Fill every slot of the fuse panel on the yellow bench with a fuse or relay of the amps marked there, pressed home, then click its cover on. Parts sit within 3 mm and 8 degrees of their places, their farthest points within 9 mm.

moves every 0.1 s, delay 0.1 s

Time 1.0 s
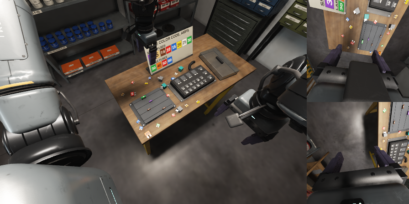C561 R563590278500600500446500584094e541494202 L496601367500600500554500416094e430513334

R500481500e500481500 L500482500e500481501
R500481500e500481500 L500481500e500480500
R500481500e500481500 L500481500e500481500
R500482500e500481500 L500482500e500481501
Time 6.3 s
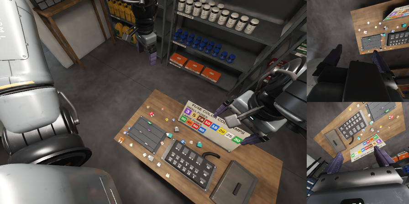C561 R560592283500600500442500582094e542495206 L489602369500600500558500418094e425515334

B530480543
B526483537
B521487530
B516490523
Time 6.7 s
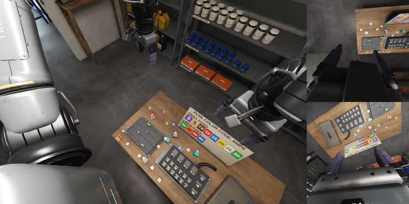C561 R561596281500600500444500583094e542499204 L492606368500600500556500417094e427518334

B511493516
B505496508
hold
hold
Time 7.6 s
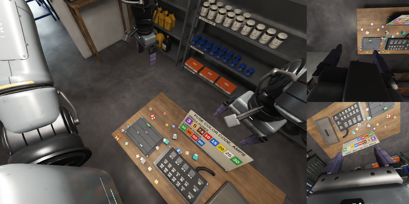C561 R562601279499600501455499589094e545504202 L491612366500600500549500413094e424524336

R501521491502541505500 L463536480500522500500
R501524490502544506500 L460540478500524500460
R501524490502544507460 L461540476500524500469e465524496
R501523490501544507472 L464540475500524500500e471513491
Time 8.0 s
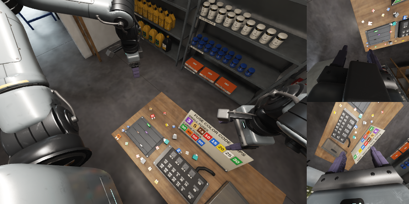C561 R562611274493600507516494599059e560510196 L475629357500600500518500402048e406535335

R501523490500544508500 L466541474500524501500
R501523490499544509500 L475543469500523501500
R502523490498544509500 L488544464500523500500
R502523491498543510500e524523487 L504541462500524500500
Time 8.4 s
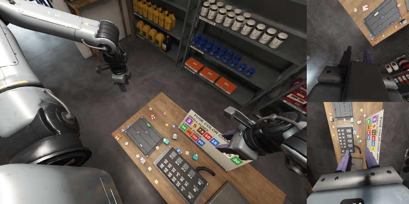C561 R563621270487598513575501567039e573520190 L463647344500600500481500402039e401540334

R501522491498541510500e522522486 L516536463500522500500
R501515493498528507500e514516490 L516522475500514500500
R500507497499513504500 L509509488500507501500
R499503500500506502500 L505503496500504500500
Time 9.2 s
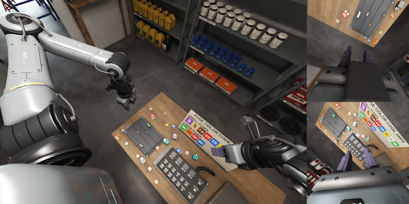C561 R563630266482597518598516514039e581529184 L470661329500600500450500413039e404568343

R500503498499506502500 L504504496500502500500
R500503500499506502500 L505503496500504500500e503533499
R501503499499505501500 L507504494500504500500e505523501
R500503499500505501500 L506503495500503500500e510509503
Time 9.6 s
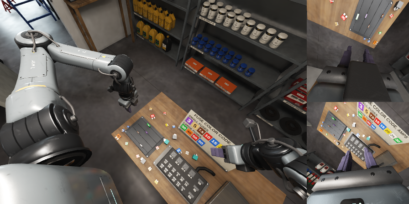C561 R563631266481596519598519505039e582530184 L473663327500600500446500416039e404580343

R500504498500506502500 L505503495500503500500e510502504
R500503498499506502500 L505503495500503500500e508504503
R501503499499506502500 L506503495500503500500e507505503
R501504499499507502500 L507505493500504500500e511505504
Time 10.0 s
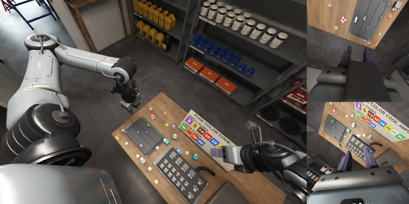C561 R563633265480596520598521496039e584532183 L475664325500600500443500418039e408581345

R500507497499511503500 L512506491500506500500e518505507
R500508496499514504500 L516506490500508500500e523507508
R501508496498515505500 L517507489500509500500e524506508
R501508497498515505500 L516508488500509500500e525506507
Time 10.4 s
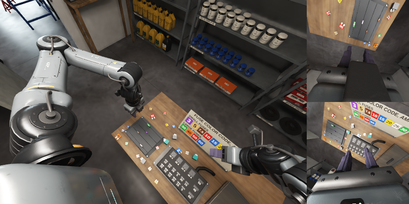C561 R564636264479595522594526478039e586536180 L481667321500600500434500425039e417584348

R500508497498516505500 L517507488500509500500e527507506
R500514494496525509500 L529510481500514500500e544512507
R501520491495535513500 L542514474500520500500e563509508
R502523489493540515500 L550515471500523500500e575502504
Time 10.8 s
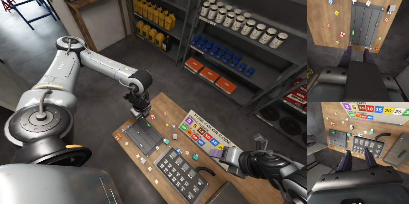C561 R564641262475594525577534447039e590544176 L492672313500600500421500439039e437588351

R502523490492541516500 L552514471500524500500e577493499
R502522491492541516500 L551513471500524500500e576486492
R501523490491540517500 L551513472500524500500e574481485
R501524489490540518500 L552513473500524500500e568488478
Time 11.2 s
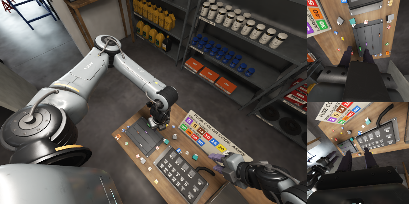C561 R565652257470590531521538410039e594557168 L515678300500600500404500472039e471583347

R502523490490540519500 L552514473500523500500e558499474
R502522490490539519500 L551515471499523500500e551507470
R501523490489538519500 L551515472499524499500e547507467
R501523490488538520500 L551516472500524499500
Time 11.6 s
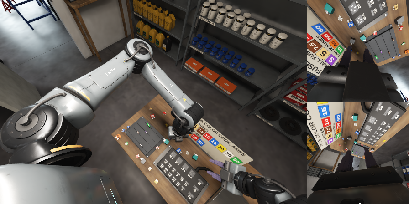C561 R565662253465586536457519412039e595569159 L538685288499600500400499508039e495584334

R501523490488538521500 L550518473500524499500
R502522489487537522500e497523484 L549522473500524500500e536516456
R501522490486536523500e496521485 L547525475500523500500
R501523490486536523500e496522487 L536532480500516499500
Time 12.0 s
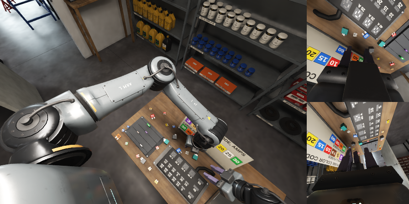C561 R566672248459581542415483450039e594580152 L560694276499600500410499543039e512590314

R501523490485535523500 L522540489500507499500
R501523491485534524500 L509537496
R502522490484534524500 L503526499500500499500
R501521490484532523500 L500514501
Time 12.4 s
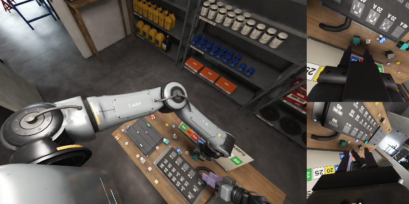C561 R567682244454576547417445507039e592590147 L569709271500600500415500553039e516599302

R501520491486529522500 L499505502
R502516494489522517500 L500501501
R501510496492514512500e498505499
R500505498496508507500e499502500
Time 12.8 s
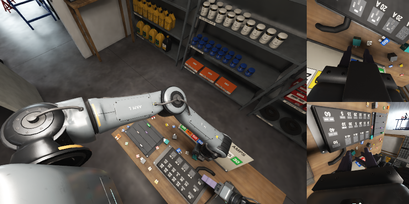C561 R567690240451571550446430547039e589596144 L569711271500600500415500553039e516600302

hold
hold
hold
hold
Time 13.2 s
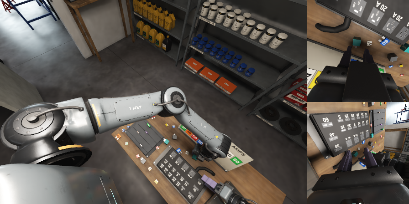C561 R567691240451570551451429551039e589597144 L569711272500600500415500553039e516600302

hold
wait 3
L503506501500499500500
L505513502500497500500
L504520501500497500500
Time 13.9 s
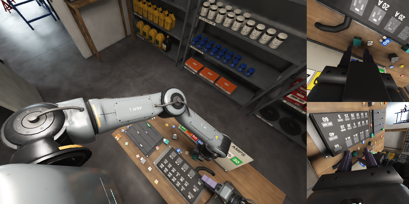C561 R567691240451570551451429551039e589596144 L570714272500600500414500551039e516602300

L503522501
L501518500
L500513500
L500509501
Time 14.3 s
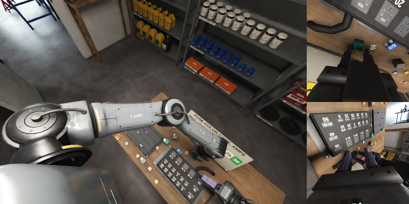C561 R567691240451570551451429551039e589596144 L570722272500600500413500550039e516608294

L500506500
hold
hold
L501500500500499500478
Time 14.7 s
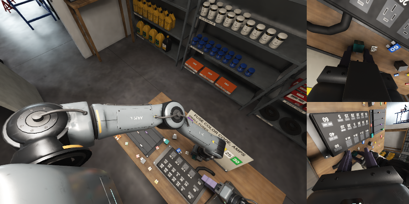C561 R567691240451570551451429551039e589596144 L570724272500600500414500550039e516609293

hold
hold
hold
hold
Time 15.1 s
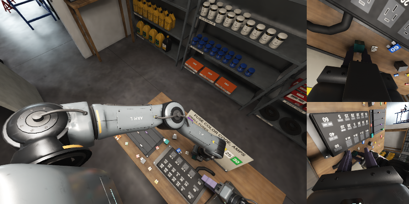C561 R567691240451570551451429551039e589596144 L571724272500600500413500550027e516609293

hold
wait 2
L500486500
L500472500499498500500
L501462500494488496500
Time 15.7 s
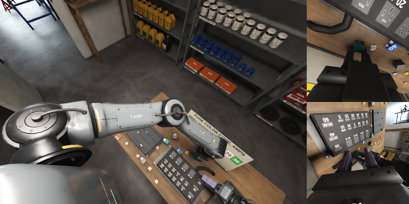C561 R567691240451570551451429551039e589596144 L571718272501600499412501548027e516605298

R498500502 L498459497488476491500
R489500511 L487463498484470490500e460493566
R478500522 L475472498481468491500e446503563
R466501533 L464485499478468493500e435513555
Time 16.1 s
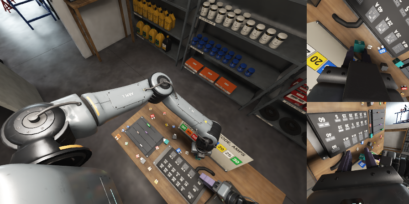C561 R562691245451570551451429551039e589598147 L565702271518597482402520506027e499602324

R458501540 L458495500477469495500
R456501540 L456498500475470496500
R461500536e498513533 L457498499474472497500
R471500527 L460498500475475499500
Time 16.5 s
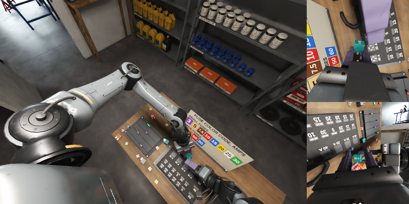C561 R544691262450570551451429551039e589605161 L547700271537584461413518455027e466610340

R482499518 L464499500477478500500
R492500508 L475501500481484500500
R498500502 L484503500487490500500
L494502500494495500500
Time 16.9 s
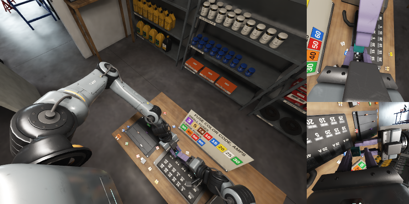C561 R539691267451570551451429551039e588607166 L535700272549571450427501431027e446612343

hold
hold
hold
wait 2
R499506502499500499500
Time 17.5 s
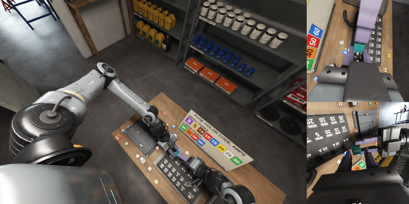C561 R539691267451570551451429551039e588607166 L535700272549571450428500430027e445613343

R497512504499500498500
R494512505
R494509505
R496506504
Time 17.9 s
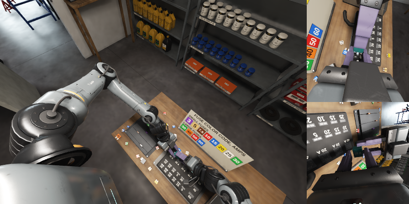C561 R537696269452572550450430551039e587609169 L535700272549571450428500430027e445613343

R498504503
hold
hold
R500500500500500500461
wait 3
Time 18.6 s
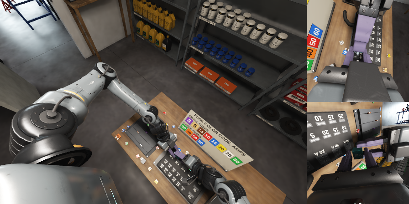C561 R537697270452572550450430551039e586610170 L535700272549571450428501430027e445613343

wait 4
L500500500500500500523
hold
hold
hold
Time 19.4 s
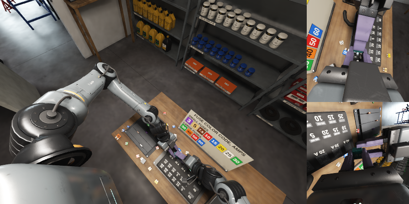C561 R537697270452572550450430551026e586610170 L535700271549571450428500430027e445613342

hold
hold
hold
hold
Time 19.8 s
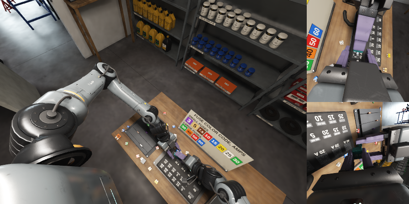C561 R537697270452572550450430551026e586610170 L535700272549571450428500430050e445613343

R504500496500499499500 L495497505
R512500488501497498500 L486493514
R514501485504489491500e507486493 L475494513507507499500
R510502489509477480500e508481506 L466500502519519497500
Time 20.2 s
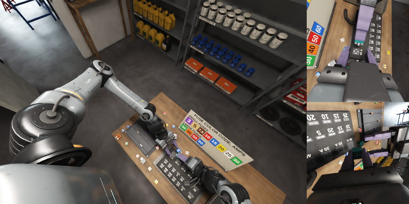C561 R540697265453573549441433545026e588607168 L528698276548573451425504434050e440609345

R507501494511468474500e508478516 L464507489528529495500
R506502495511464472500e507478521 L466512479531535496500e521500500
R506502494510462473500e505478522 L469514473530538498480e536507496
R506502494509462475500e504477523 L470513472528539501500
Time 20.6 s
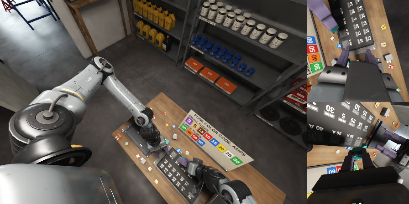C561 R543698263462584539408461494026e591598176 L513702268531589467405528486050e448608345

R506503495508461476500 L469514473526541503500
R505503495507460477500 L469514473524542505500
R505502494506459478500 L472516476521541507500
R506502494504458479500e497487521 L478522481518539509500
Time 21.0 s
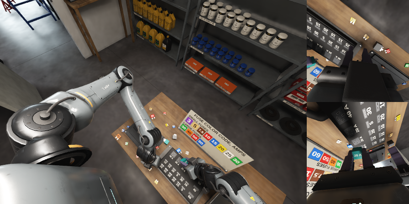C561 R546699260472592528423496436026e591589187 L500709256511599488417515553030e473616334

R506503495503458481500e496494517 L486524489513531508500
R505503495502457482500e495493519 L493521496507518506500
R504504496501456483500e494496519 L497514500503508504500
R504504496499455485500e492498521 L499506500
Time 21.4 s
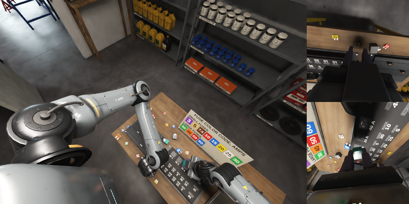C561 R548701258484597517480514403026e589586195 L496717254500600500438500578030e485621323

R504504495497455487500e491499521
R505504496497455488500e490500521 L500500500
R504505497496457489500e489502521
R503506497495460491500e489504519
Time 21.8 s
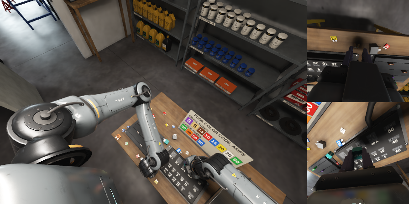C561 R550703256495600505548506413026e584586204 L496718253500600500438500578030e485621323

R502510497496471494500e490507515
R501516498498487497500e494513505
R500515499e497515499
R500507500
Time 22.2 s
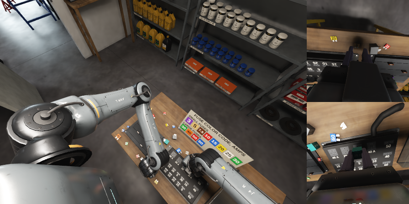C561 R550709255500600500570500429026e581591208 L496718253500600500438500578030e485621323

hold
R500500500
hold
hold
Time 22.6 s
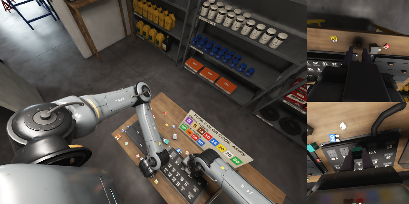C561 R550709255500600500570500428026e581592208 L496718253500600500438500578030e485621323

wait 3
R500501500 L503504501
R500503500 L506509502501499500500
R500504500 L506513502
R500505499 L506515502500499499500
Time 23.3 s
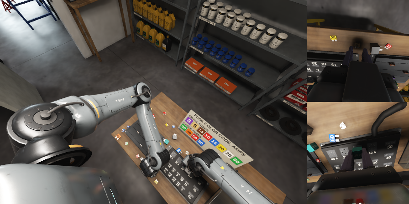C561 R550710255500600500570500428026e581592208 L498721254500600500437499578030e486622322

R501507499 L503512502
R501509498 L501509501
R502512498 L500507500
R502515497 L499505500
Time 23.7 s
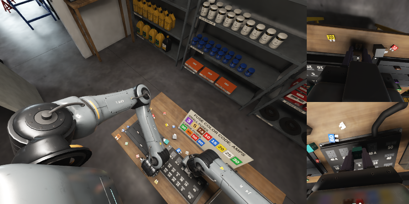C561 R550710255500600501570500428026e581593207 L499726255500600500436500577030e484623321

R502516497 L499503500e503499499
R501516497
R499516498499500500500
R498516500
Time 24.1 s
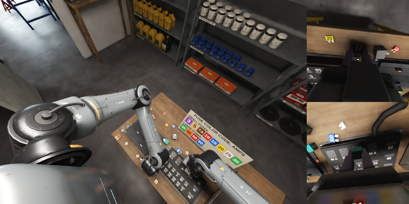C561 R551711255500600501570501428026e581593207 L499727255500600500437500577030e485623321

R498517501
R498517502
L499500500
hold
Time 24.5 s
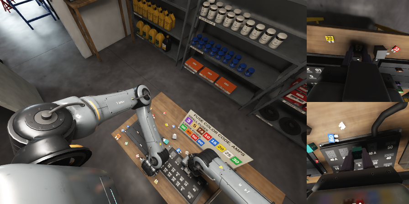C561 R550710255500600499570499428026e580593208 L499727255500600500437500577030e485623321

hold
R499510501
R499503500
R500499500
R500497501
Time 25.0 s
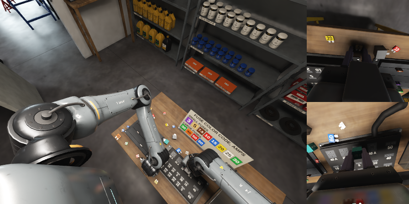C561 R550710255500600500570500429026e581593207 L499727255500600500436500577030e485623321

R500496501
R500498500
L500500500
hold
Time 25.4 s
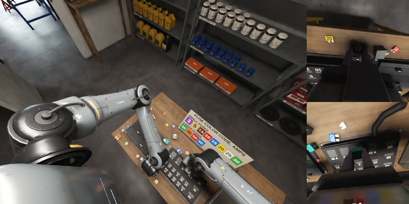C561 R551709255500600500570500428026e581592207 L499727255500600500436500577030e485623321

hold
hold
R499501500
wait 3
R500501499499500501500
R500501499498500502500
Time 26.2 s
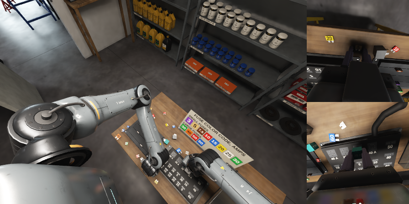C561 R550709255500600500570500428026e581592207 L499727255500600500436500577030e485623321

R500503499498500502500
R500505500
R500507499
R501509498e499510496
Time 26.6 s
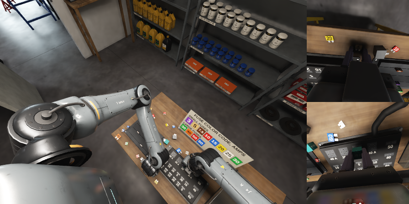C561 R550711255498600498570500428026e581594208 L499727255500600500436500577030e485623321

R501509497e500512493
R502510496e499512495
R501510496
R500509496
